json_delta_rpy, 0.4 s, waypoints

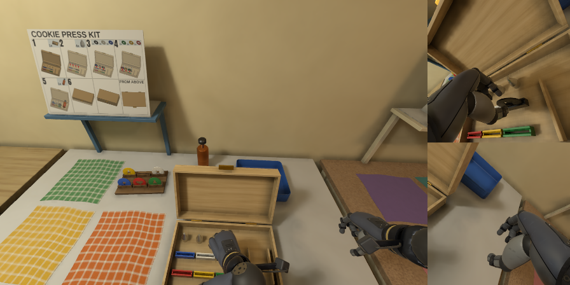R 382 -371 152, -1 0 -100, 100 0 -1, 27, tips 15 18 124, 15 76 125, 6 44 75, -10 40 66, -22 39 59. L 378 -25 60, 11 14 -98, -96 -23 -14, 12, tips 15 -28 125, 15 -66 125, 6 -43 73, -10 -41 64, -22 -40 56. Base. Head 1 38. Camera 136 2 689, 79 2 -62, 3 -100 0

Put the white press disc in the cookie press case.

{"right": {"position": {"x": -0.1, "y": -0.1, "z": -0.1}, "thumb": {"thumb_x": 0.1, "thumb_y": 0.1, "thumb_z": 0.0}, "index": {"index_x": -0.1, "index_y": -1.0, "index_z": 0.0}, "middle": {"middle_x": -0.1, "middle_y": 0.1, "middle_z": 0.0}, "ring": {"ring_x": 0.0, "ring_y": 0.1, "ring_z": 0.1}, "little": {"little_x": 0.2, "little_y": 0.0, "little_z": 0.0}}, "left": {"position": {"x": -0.9, "y": -0.2, "z": 4.0}, "grip": 0.11, "thumb": {"thumb_x": -0.4, "thumb_y": -0.5, "thumb_z": 0.0}, "index": {"index_x": -0.3, "index_y": 0.0, "index_z": -0.1}, "middle": {"middle_x": 0.0, "middle_y": 0.1, "middle_z": 1.9}, "ring": {"ring_x": 0.0, "ring_y": 1.0, "ring_z": 2.4}, "little": {"little_x": 1.2, "little_y": 0.2, "little_z": 2.7}}}
